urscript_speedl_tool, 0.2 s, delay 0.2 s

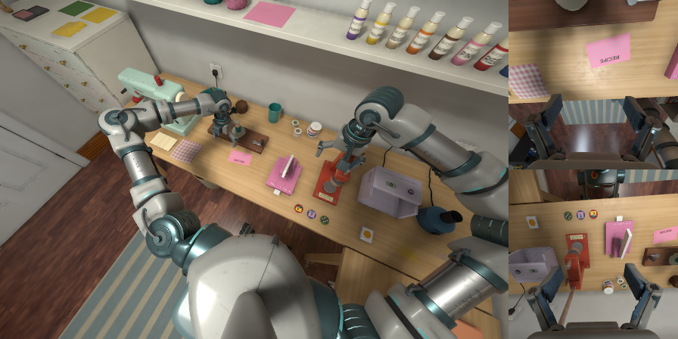R 253 479 266, 0 100 0, -89 0 45, 96. L -142 677 482, -6 99 -11, 85 0 -52, 96. Camera 1610, 0 90 44, 100 0 0

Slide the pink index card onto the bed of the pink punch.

speedl(in_tool([0.000, 0.000, 0.000, 0.00, 0.00, 0.00]), a=5) # right
rq_move(0) # right
speedl(in_tool([0.056, 0.014, 0.123, -0.30, -0.11, -1.87]), a=5) # left
rq_move(0) # left
